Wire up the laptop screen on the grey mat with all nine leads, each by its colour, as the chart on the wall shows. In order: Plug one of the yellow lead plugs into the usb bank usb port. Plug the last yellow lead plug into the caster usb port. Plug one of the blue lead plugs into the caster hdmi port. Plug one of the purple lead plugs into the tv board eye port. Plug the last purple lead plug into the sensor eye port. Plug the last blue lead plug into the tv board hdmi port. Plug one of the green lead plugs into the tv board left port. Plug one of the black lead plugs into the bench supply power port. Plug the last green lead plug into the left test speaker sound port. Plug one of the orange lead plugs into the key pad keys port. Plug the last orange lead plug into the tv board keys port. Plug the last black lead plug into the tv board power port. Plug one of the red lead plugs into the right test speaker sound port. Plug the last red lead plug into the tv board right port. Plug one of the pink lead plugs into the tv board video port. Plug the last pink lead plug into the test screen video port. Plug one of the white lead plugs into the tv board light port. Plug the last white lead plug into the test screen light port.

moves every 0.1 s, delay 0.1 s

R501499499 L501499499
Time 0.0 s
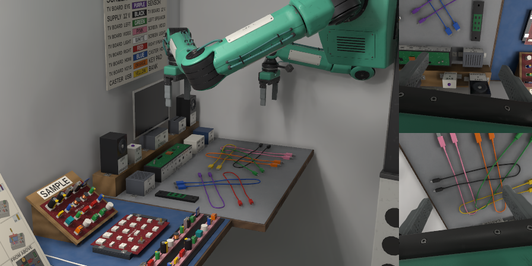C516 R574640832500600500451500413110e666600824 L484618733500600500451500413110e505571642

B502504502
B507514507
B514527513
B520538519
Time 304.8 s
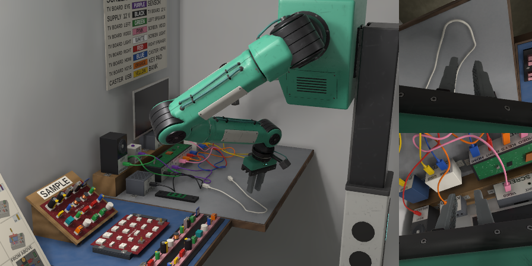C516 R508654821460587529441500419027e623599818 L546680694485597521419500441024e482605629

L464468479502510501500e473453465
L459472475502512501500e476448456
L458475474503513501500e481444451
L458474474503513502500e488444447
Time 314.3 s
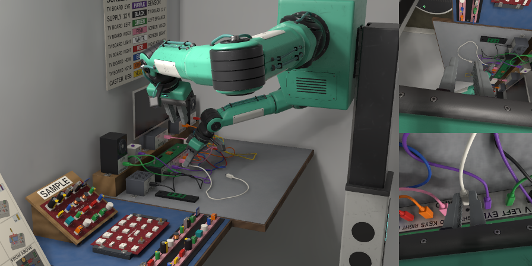C516 R489692781455588517463499407012e601624799 L489606632523586545411500546024e521549525

R501499500
hold
hold
hold
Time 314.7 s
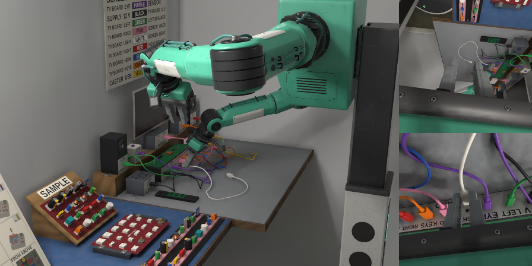C516 R489692781455588517463499407012e601624799 L489606632523586545411500546024e521549525

hold
hold
hold
hold
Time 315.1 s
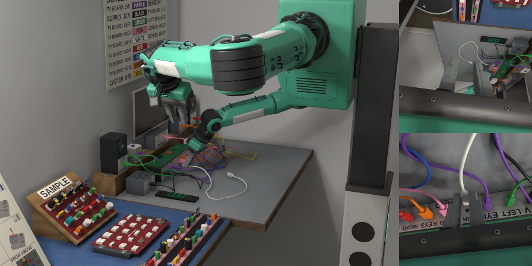C516 R489692781455588517463499407012e601624799 L489606632523586545411500546024e521549525

hold
hold
hold
hold
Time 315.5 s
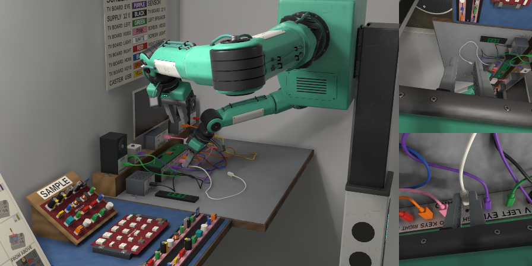C516 R489692781455588517463499407012e601624799 L489606632523586545411500546024e521549525

hold
hold
hold
hold
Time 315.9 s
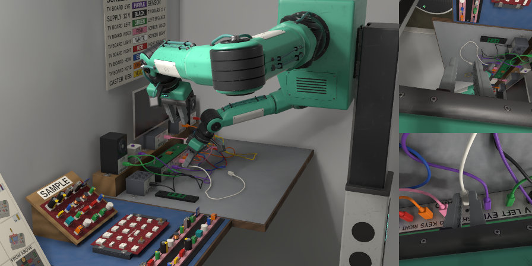C516 R489692781455588517463499407012e601624799 L489606632523586545411500546024e521549525

hold
hold
hold
hold
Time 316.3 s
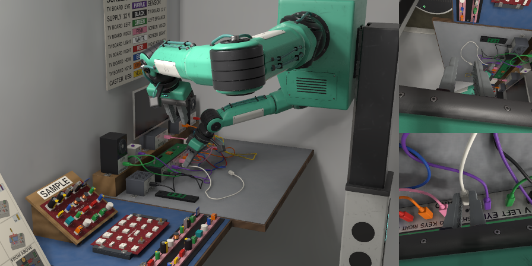C516 R489692781455588517463499407012e601624799 L489606632523586545411500546024e521549525

hold
hold
hold
hold
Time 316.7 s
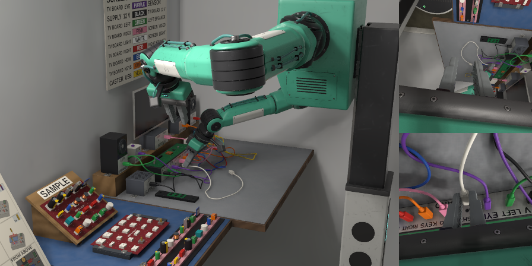C516 R489692781455588517463499407012e601624799 L489606632523586545411500546024e521549525

hold
hold
hold
hold
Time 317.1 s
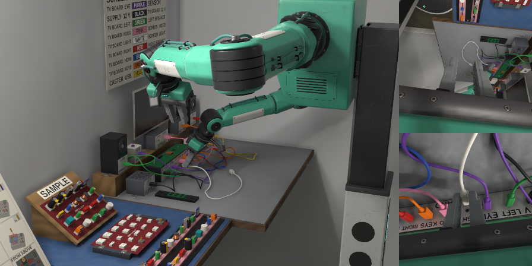C516 R489692781455588517463499407012e601624799 L489606632523586545411500546024e521549525

hold
hold
hold
hold
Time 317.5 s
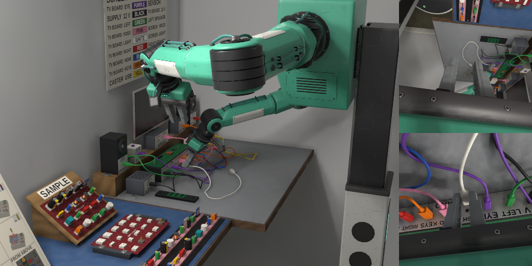C516 R489692781455588517463499407012e601624799 L489606632523586545411500546024e521549525

hold
hold
hold
hold
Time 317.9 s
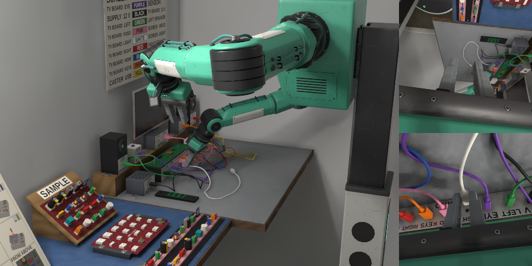C516 R489692781455588517463499407012e601624799 L489606632523586545411500546024e521549525

hold
hold
hold
hold
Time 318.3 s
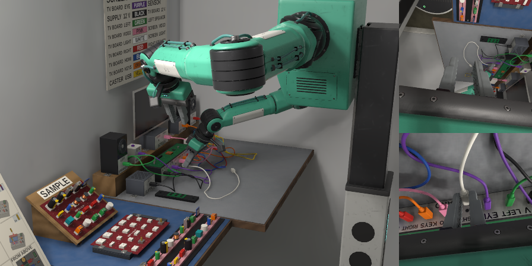C516 R489692781455588517463499407012e601624799 L489606632523586545411500546024e521549525

R501499501
R499499502
R497499504501499501500
R496499504
R496499504501500501500
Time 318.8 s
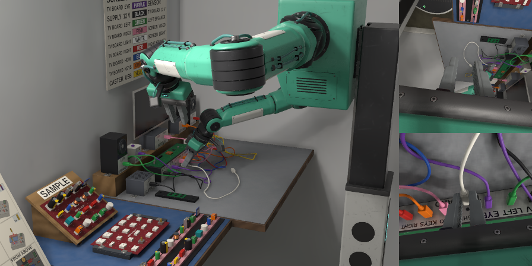C516 R488692782455587518463500407012e601623799 L489606632523586545411500546024e521549525

R495499503
R496499503500500502500
R496499503
R496499503
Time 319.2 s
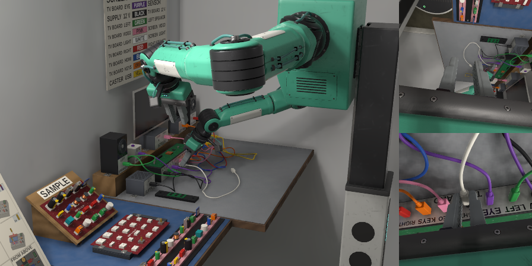C516 R486692784453586518463500407012e599624798 L489606632523586545411500546024e521549525

R496499502
R496499502
R495498503501500500500
R495498503
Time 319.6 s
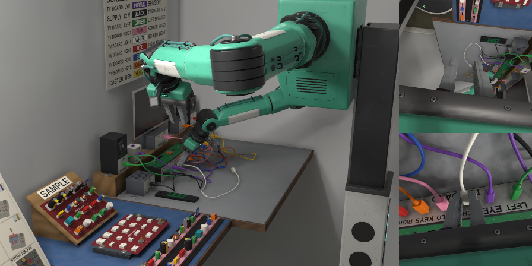C516 R484692784454587518464500407012e598624798 L489606632523586545411500546024e521549525

R494499504
R492499504501500502500
R491499505501500503500
R490499505
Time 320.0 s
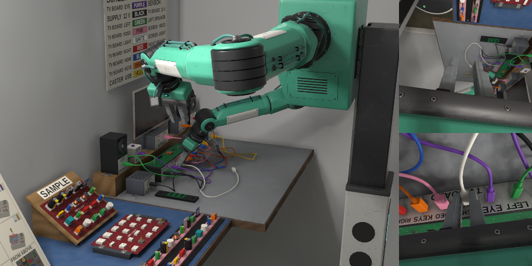C516 R483692785454587519464501407012e596624798 L489606631523586545411500546024e521549525

R490498505
R490498505501500503500
hold
hold
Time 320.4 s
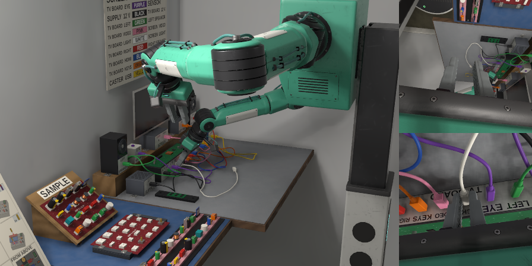C516 R482692785454587518463500407012e595624797 L489606631523586545411500546024e520549526

hold
hold
R495499503501500502500
R500499501500500500510
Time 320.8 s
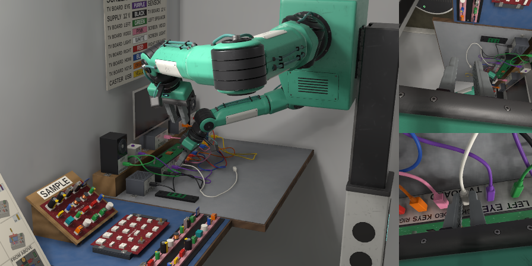C516 R482692785454587518463500407012e595624797 L489606631523586545411500546024e520549526

R501499500500499500507
hold
hold
R503497500
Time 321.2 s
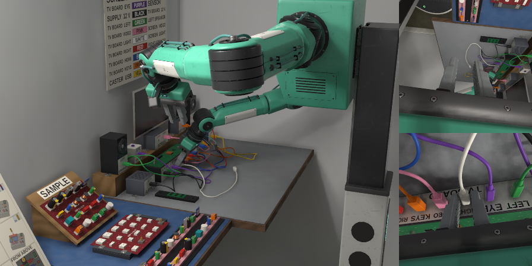C516 R482692785454587518464501407019e595624798 L488606632523586545411500546024e521549525

R506489499
R509479497
R514467495e510489514
R519458494500502500500e513486516
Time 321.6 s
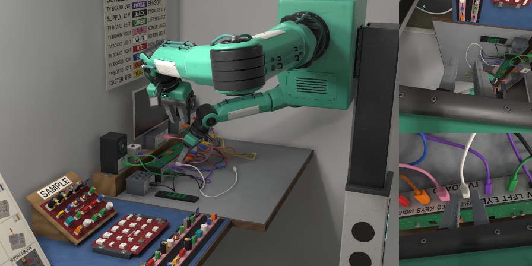C516 R485686784454587518464501407019e598622799 L489606632523586545411500546024e521549525

R527457495500507500500
R534464496500514500503
R539481499500522500500
R541496503500528500500
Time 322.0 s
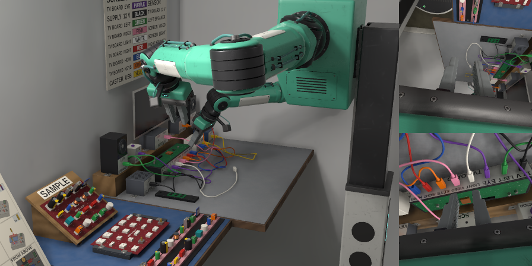C516 R497669782457587525451500413022e606618805 L489606632523586545411500546024e521549525

R541504505500531500500
R541507504500532500504e516514485
R541508504500532500500
R541507504501532500500
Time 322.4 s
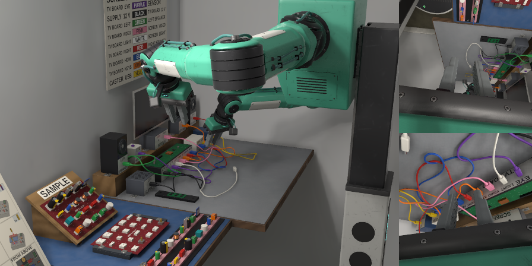C516 R515671783472587541417500444026e615623799 L489606632523586545411500546024e521549525

R542507503501532500500
R541509504501531499500
R535519506500527499500e514510484
R528529508500521500503
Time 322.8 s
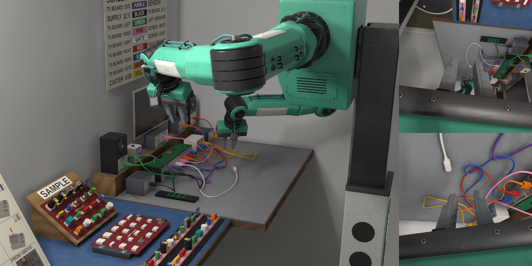C516 R532675784494587549401500488026e622629791 L489606632523586545411500546024e521549525

R516529509500511500500
R506523508
R501512504
R501504501
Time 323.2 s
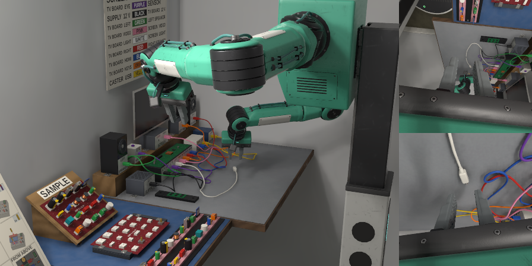C516 R538686788502587550400500502029e626631787 L489606632523586545411500546024e521549525

hold
R501499500
hold
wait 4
R500500499
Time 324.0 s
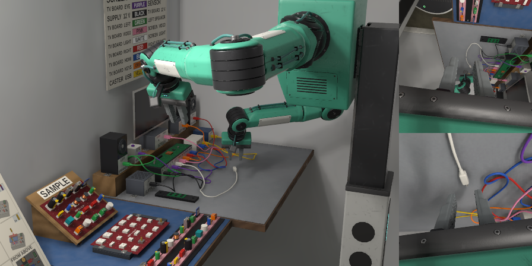C516 R538687788501587550400500502029e626631787 L489606632523586545411500546024e521549525

hold
R501499500
hold
hold
R502507502501498500497
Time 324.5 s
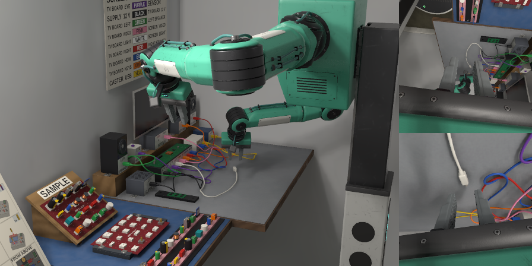C516 R538687788501587550400500502029e626631787 L489606632523586545411500546024e521549525

R502515504501495500500
R502519505500494501500
R502520505500495501500e502497503
R502518504
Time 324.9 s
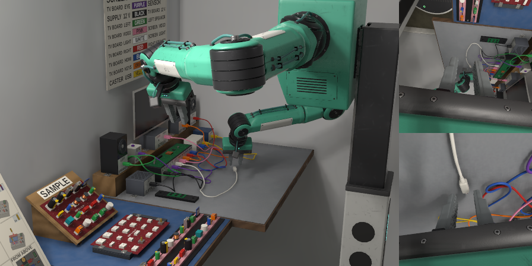C516 R538693789497586550400500495026e628631787 L489606632523586545411500546024e521549525

R501514502
R501507501
hold
hold
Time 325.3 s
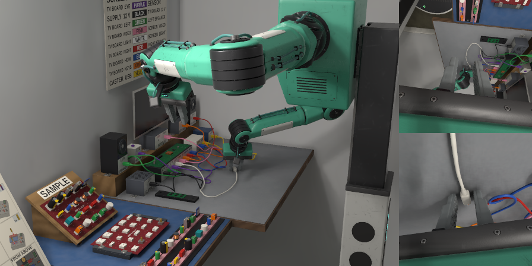C516 R538698790497586551400500494026e628631787 L489606632523586545411500546024e521549525

hold
R501499500500500500474
hold
hold
hold
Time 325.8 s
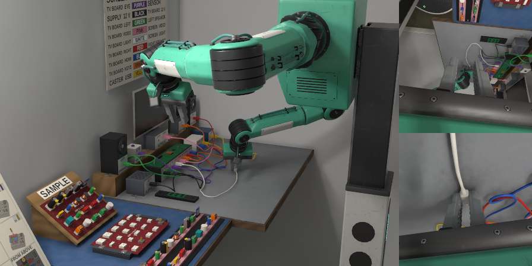C516 R538698790497586551400500494012e628631787 L489606632523586545411500546024e521549525

R500493500500499500500
R499481501500497500500
R492468501499491500500
R483456502499480500500e497481527
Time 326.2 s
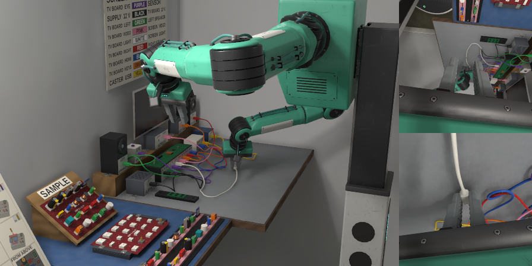C516 R538694790496586551400500492012e628630788 L489606632523586545411500546024e521549525

R472452503499472500500e490476533
R461459503499469500500e483477530
R451468504499469500500e474482524
R445479505500470500500e469487517
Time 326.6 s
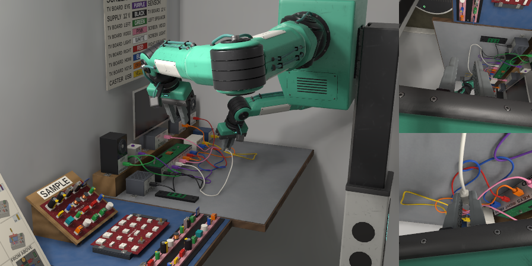C516 R526676791478587545410500456012e624621800 L489606632523586545411500546024e521549525

R442485505500471500500e466490513
R441486504499471501500
R443488505499473501500
R446492506499476500500
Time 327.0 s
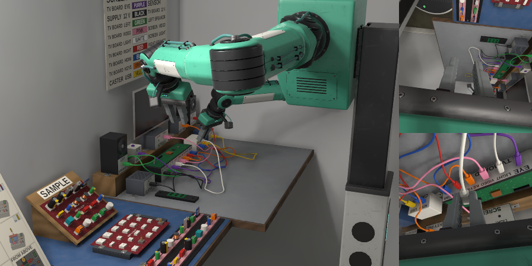C516 R500668793461587530439500421012e610616807 L489606632523586545411500546024e521549525

R452501507499482500500
R459511509500490501500
R468517510500496501500
R476517509
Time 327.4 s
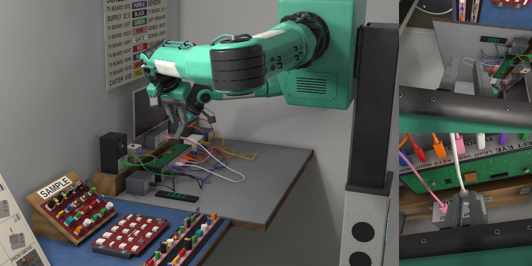C516 R478669797455587518462500407012e595615806 L489606632523586545411500546024e521549525

R485512506500500500500
R495505503
R501501501
hold
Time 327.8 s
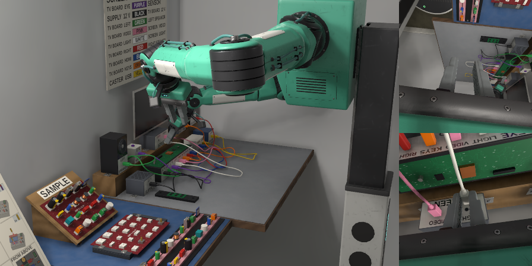C516 R471674800455587518463500407012e588616803 L489606632523586545411500546024e521549525

hold
hold
hold
R499499501500500501500
R497499503501500502500
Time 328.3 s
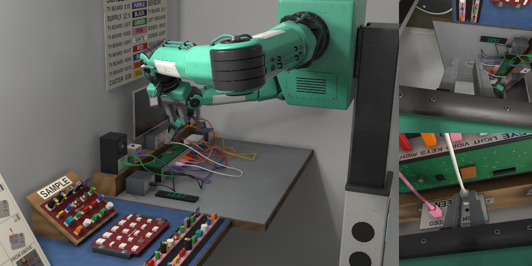C516 R471674800454587518463500407012e588616803 L489606632523586545411500546024e521549525

R496499504
R496499504501500502500
R495498503
R496499503e495497501
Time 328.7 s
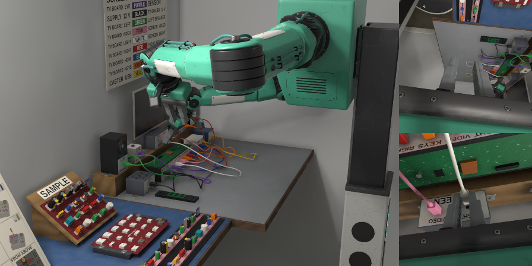C516 R469674801452586519463500407012e587617803 L489606632523586545411500546024e521549525

R496499503500500501500
R496499503
R496499502
R496500502
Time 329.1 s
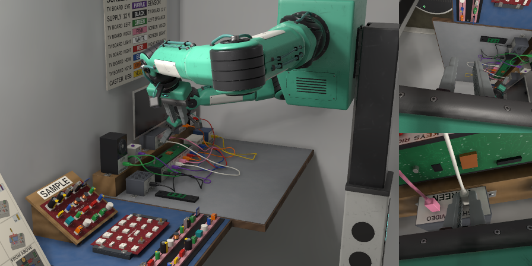C516 R466674803451585519463500407012e586616803 L489606632523586545411500546024e521549525

R495500503
R494500503
R493500504501500501500
R492500504501500502500
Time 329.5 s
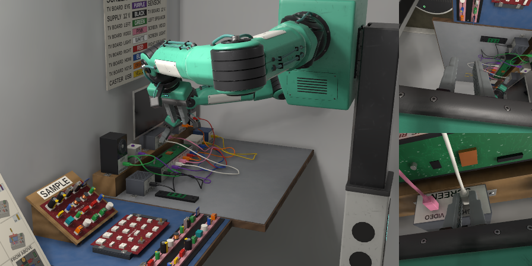C516 R465674803452586519463500407012e584616803 L489606631523586545411500546024e521549525

R492500504
R490500505501500503500
R488500506
hold
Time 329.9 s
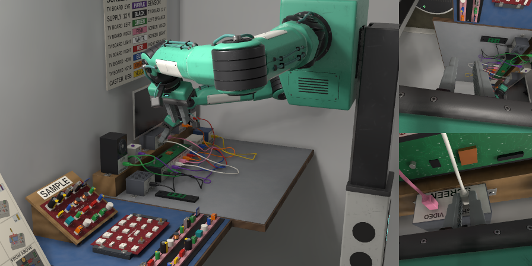C516 R465674803452586519463500407012e583616802 L489606631523586545411499546024e521549526

R488500506
hold
R488500506501500504500
R490500505
R495500503500500502500
R500500501500500500510
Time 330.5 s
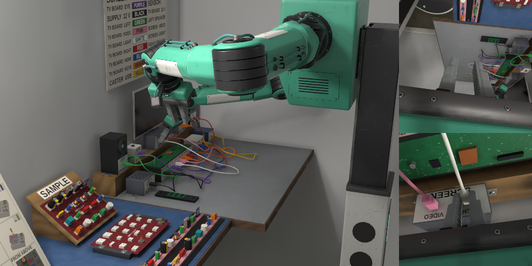C516 R465674803452586519463500407012e582616802 L489606631523586545411499546024e521549526

R500500500500500500507
R500500500
hold
R506495499
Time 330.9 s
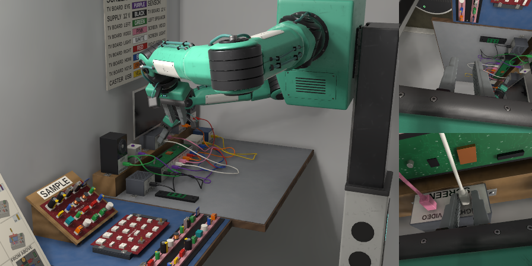C516 R463674803453586519463500407019e582616802 L488607632523586545411500546024e521549525

R510488497
R517480494500500501509
R528474491
R538473487500500500518
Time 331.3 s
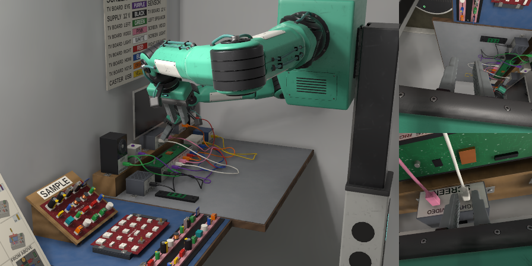C516 R468669802452586519463500407028e587615804 L489606632523586545411500546024e521549525

R547479484
R552486482500500500519e539489515
R552489483
R552490483500500499519
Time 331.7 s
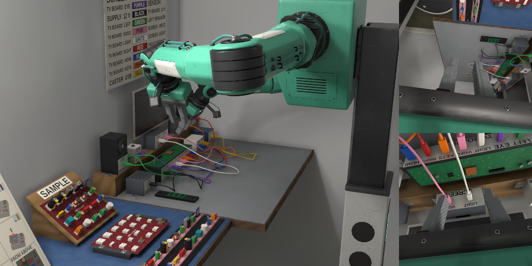C516 R487660795452585520463500407065e603611811 L489606632523586545411500546024e521549525

R553490482
R552489483499500500518
R551490484
R547491485500500500508
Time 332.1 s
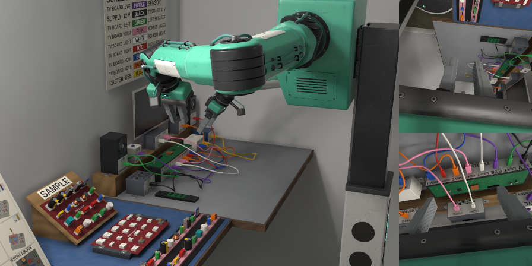C516 R509656787452586519463500407102e620604815 L489606632523586545411500546024e521549525

R536493488
R524495492
R512497496
hold
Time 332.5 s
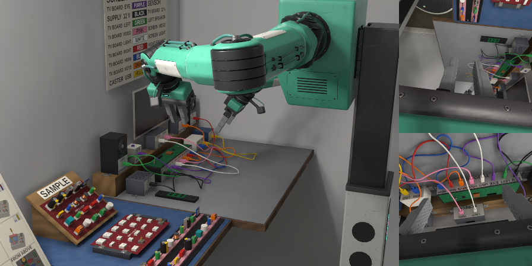C516 R525653781452585519463500407110e631596818 L489606632523586545411500546024e521549525

hold
hold
R501500500
hold
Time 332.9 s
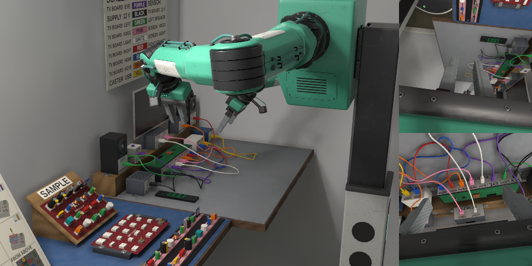C516 R526652781452586519463500407110e632596818 L489606632523586545411500546024e521549525

hold
hold
hold
hold
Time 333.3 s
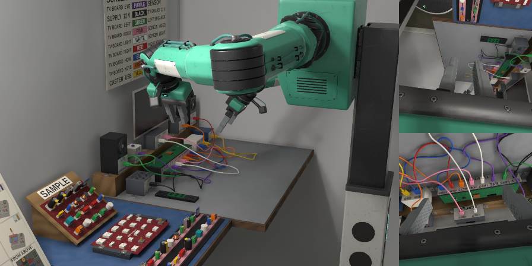C516 R526652781452586519463500407110e632596818 L489606632523586545411500546024e521549525

hold
hold
hold
hold
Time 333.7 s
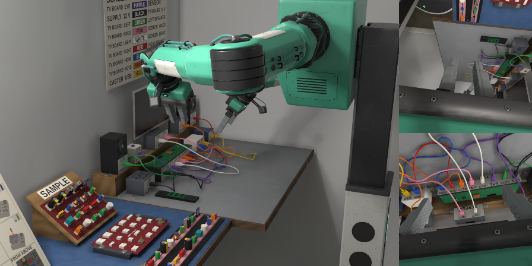C516 R526653781452586519463500407110e632596818 L489606632523586545411500546024e521549525

done
